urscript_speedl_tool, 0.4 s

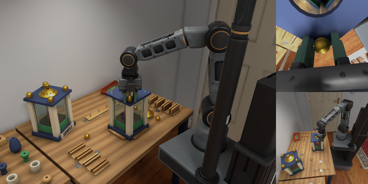R -25 517 894, 0 100 0, 99 1 16, 33. Base. Camera 1516, 1 48 88, 100 -2 0

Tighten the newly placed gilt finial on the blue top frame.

speedl(in_tool([0.000, 0.001, -0.001, 0.00, 0.00, -2.08]), a=5)
rq_move(164)
set_base([0.000, 0.000, 0.000])
